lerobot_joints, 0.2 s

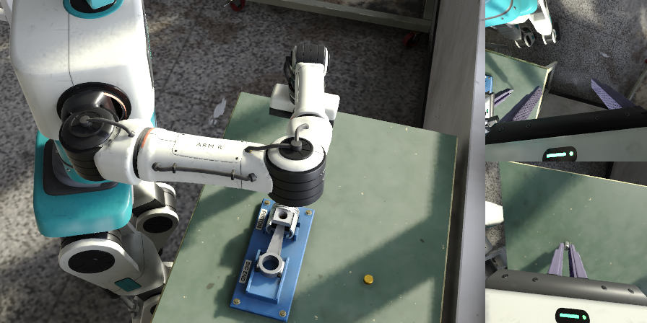R joints 95 26 -104 102 -87 78 11, 430 -81 45, 0 0 -100, 90 -43 0, 14. L joints -19 133 40 115 -48 85 -135, 358 257 274, 0 0 -100, 0 100 0, 128. Torso joints 369. Base. Camera 174 -863 1082, 10 59 -80, 99 -17 0
{"right_j1.pos": 95.3, "right_j2.pos": 26.0, "right_j3.pos": -103.6, "right_j4.pos": 102.1, "right_j5.pos": -87.5, "right_j6.pos": 78.2, "right_j7.pos": 10.6, "right_grip.pos": 11, "left_j1.pos": -19.1, "left_j2.pos": 132.8, "left_j3.pos": 40.3, "left_j4.pos": 114.9, "left_j5.pos": -48.0, "left_j6.pos": 84.8, "left_j7.pos": -134.7, "left_grip.pos": 100, "t1.pos": 368.7, "forward.pos": 0.0, "left.pos": 0.0, "turn_left.pos": 0.0}

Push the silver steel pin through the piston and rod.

{"right_j1.pos": 97.5, "right_j2.pos": 29.5, "right_j3.pos": -102.5, "right_j4.pos": 105.6, "right_j5.pos": -85.8, "right_j6.pos": 80.1, "right_j7.pos": 10.3, "right_grip.pos": 0, "left_j1.pos": -19.1, "left_j2.pos": 132.8, "left_j3.pos": 40.4, "left_j4.pos": 114.9, "left_j5.pos": -48.0, "left_j6.pos": 84.8, "left_j7.pos": -134.6, "left_grip.pos": 100, "t1.pos": 368.7, "forward.pos": -0.2, "left.pos": 0.0, "turn_left.pos": 0.0}
